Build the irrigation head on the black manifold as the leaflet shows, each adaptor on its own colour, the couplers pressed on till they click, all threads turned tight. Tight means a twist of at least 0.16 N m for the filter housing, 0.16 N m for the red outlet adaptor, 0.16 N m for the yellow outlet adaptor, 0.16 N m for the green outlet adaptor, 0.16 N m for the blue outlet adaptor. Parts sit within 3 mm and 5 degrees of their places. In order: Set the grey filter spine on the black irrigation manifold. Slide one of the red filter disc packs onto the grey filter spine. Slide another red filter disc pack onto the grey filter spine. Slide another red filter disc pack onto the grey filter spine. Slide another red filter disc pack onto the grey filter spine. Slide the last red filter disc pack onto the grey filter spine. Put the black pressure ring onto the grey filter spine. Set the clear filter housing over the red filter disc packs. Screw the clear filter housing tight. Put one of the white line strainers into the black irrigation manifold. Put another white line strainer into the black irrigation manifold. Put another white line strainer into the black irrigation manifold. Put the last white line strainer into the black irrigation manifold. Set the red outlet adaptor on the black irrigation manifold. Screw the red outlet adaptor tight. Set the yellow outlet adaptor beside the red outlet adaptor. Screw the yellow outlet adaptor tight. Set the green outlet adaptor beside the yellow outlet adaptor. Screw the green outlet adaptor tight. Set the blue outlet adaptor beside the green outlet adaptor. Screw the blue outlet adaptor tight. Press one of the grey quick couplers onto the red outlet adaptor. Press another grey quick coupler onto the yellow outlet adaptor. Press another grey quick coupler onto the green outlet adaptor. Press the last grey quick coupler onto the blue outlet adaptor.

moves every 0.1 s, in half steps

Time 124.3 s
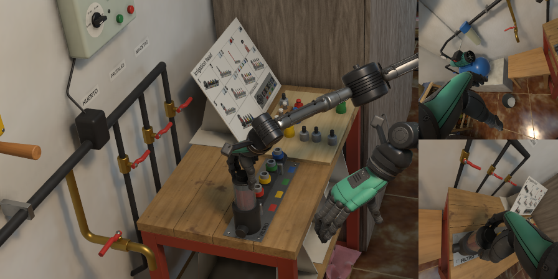C532 R494761610500600500449500586054t514512624i524582626m506580625r490543556l478541551e576715638 L544720512500600500599500515096t515512623i521394624m504394625r487393622l472396602e630691459

R498502499494406492500t500498500i500502500m500502500
R499500502496386492500t500496500i500504500m500504500r500500501
R499500502498384495500i500503500m501505500r500498504l501498503
R500498500499384496500t501498500m501503500r500499504l501498506
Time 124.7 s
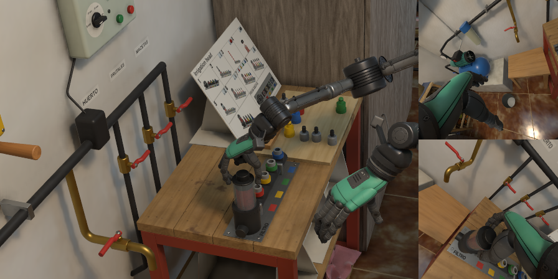C532 R494762610507600499403507524062t514508624i524585626m506585625r490541558l479540553e580720657 L544720512500600500599500515096t515512623i521394624m504394625r487393622l472396602e630691459

R500498500499384497500t501500500r500499507
R498498499500386500500r500499505l500500502
R497498501499388504500r500499505l500500502
R499498502498392506500r500500502
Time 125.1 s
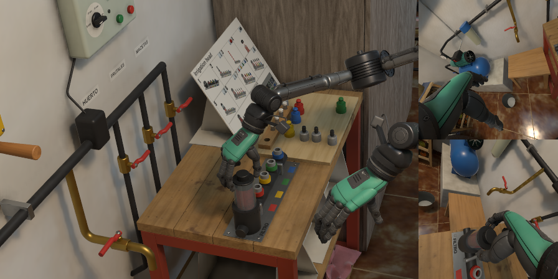C532 R494762610506600505416507446062t515509624i524585626m507585625r490540565l478539557e582719665 L544720512500600500599500515096t515512623i521394624m504394625r487393622l472396602e630691459

R499498504496394505500r500500502l501499502
R499498502494402504500l500500502
R498500499493412502500
R500500500495420502500l500500501e464448432
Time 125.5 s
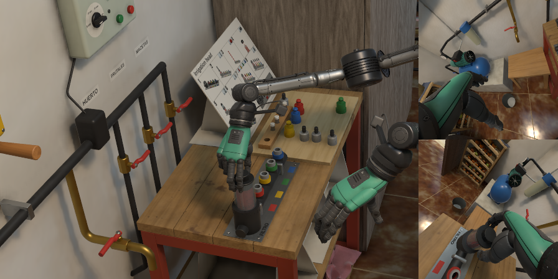C532 R494762610501600502468502405062t515509624i524585626m507585625r490540566l478539559e578715659 L544720512500600500599500515096t515512623i521394624m504394625r487393622l472396602e630691459

R501498498495444502500
hold
R502500501
hold
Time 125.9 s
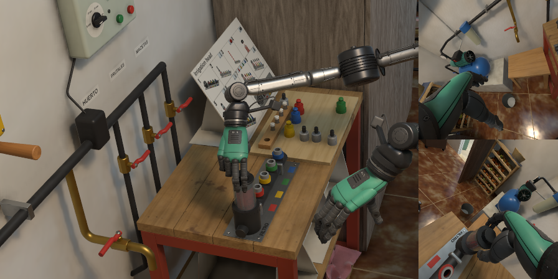C532 R494761610500600500485500401062t515509624i524585626m507585625r490540566l478539560e575709652 L544720512500600500599500515096t515512623i521394624m504394625r487393622l472396602e630691459

Rt500502500i500499500m500498500
R500500500500502500500t500507500i500493500m500493500
R500500500500506500500t500506500m500492500
R500498500500512500500t500505500i499498500m500498500r500500499l501500499
